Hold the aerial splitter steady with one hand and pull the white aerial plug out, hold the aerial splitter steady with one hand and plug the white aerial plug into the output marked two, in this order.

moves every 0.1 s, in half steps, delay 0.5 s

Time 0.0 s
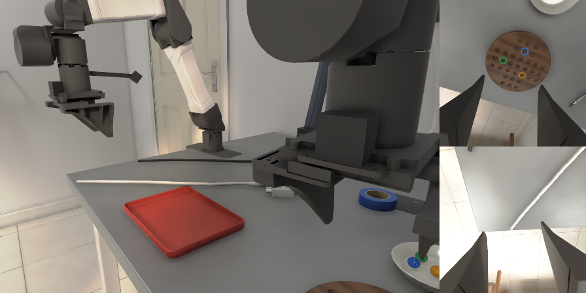C515 R431536417502600501568500427075 L532537308501600501568500427075

hold
R520502496501506497500 L503502518497508499500
R549506489503516492500 L507506545493518498500
R585512481506528489500 L512510584487532499500
R616516471507536486460 L512508616480544504500
R636520468509542484460 L511510636477550511500
R641520470510544483465 L508516639475550519500
R645520475512544482500 L506522640477548524500
R646518478513542484500 L507524642480546532500
R651518479510538483500 L503522643485544538500
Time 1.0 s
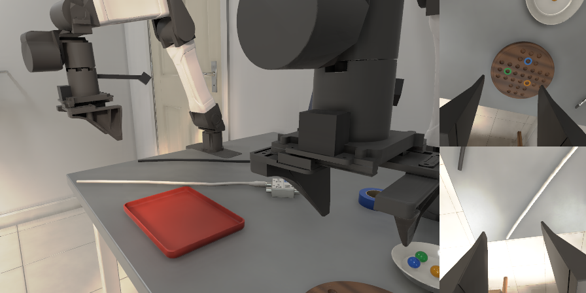C515 R441538415507600503560498420075 L533539318501600497559496419075

R653516474509532484500 L499522644491542542500
R654518471508526482500 L497524645498540544500
R654522471508520482500 L501528648503540546500
R643520475505514481500 L506530640509536544500
R626516482502510482500 L513528626511532539500
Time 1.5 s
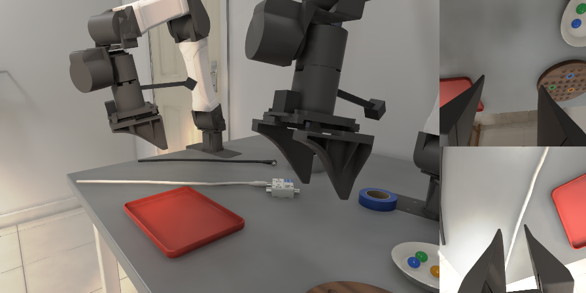C515 R471542408521597507532500405031 L533542348479596483527489404075

R603510487500504485500 L517524601513524532500
R578506495499502487500 L516520573511518522500
R551502499499500492500 L513514544508512514500
R529502502 L507508523
hold
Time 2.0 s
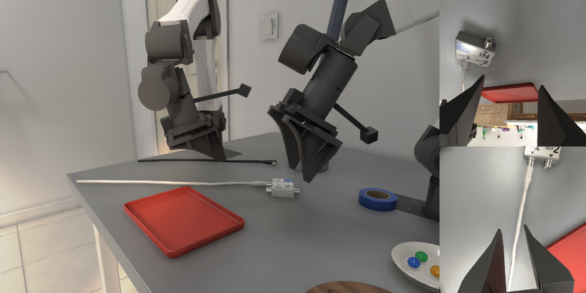C515 R503547402535593507516502401031 L533547379445584495501494400075

R504498500
hold
L499508498
L497516497498504501500
L493526498496506500500
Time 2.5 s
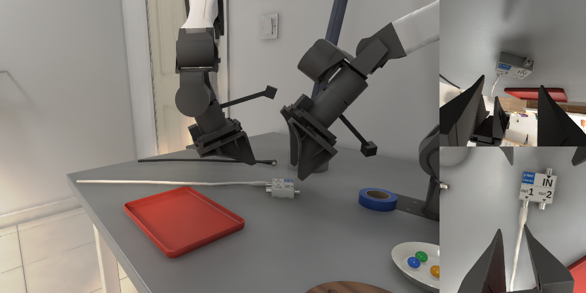C515 R516548401541591507515500401031 L535550392435576506490500400075

L490536497496506500500
L493540498496504500500
L496540500
L497534499
L499528498
L501520497
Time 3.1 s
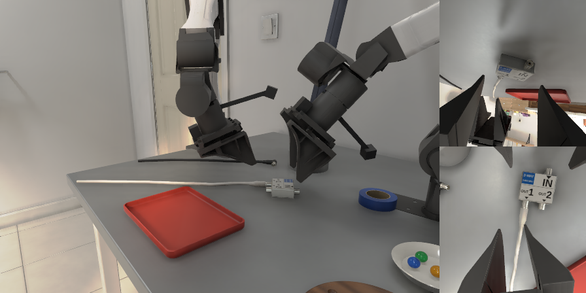C515 R516548401541591507515500401031 L535552392435575507489499401075

hold
hold
hold
L497496503501502504491
L493488509504504505460
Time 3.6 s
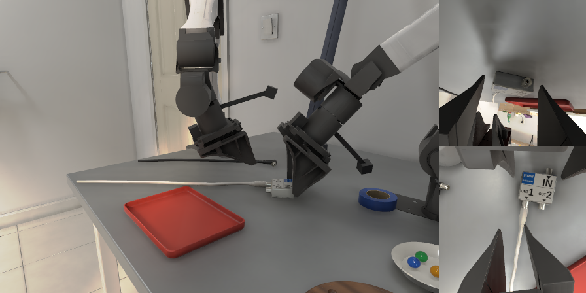C515 R516548401541591507515500401031 L533559392435575506487497401075

L492488507504504505460
L494492507503502503490
L495492504503502503490
L495492504501500504490
hold
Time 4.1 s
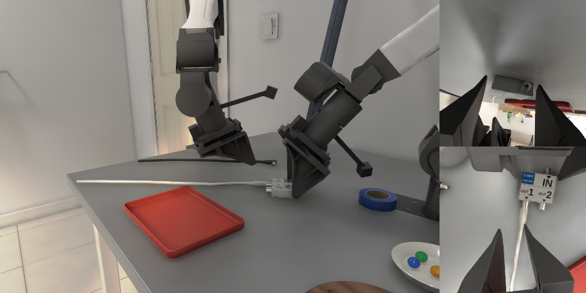C515 R516548401541591507515500401031 L533560392434575507487497401058

L493492505501498504500
R506502498500500496500 L497494514501490504500
R509504496500498494500 L503494525501480504500
R514508497502498493500 L506496532501472504500
R511510496502498493500 L507496534501468504500
R511512496502498493500 L507498534501468504500
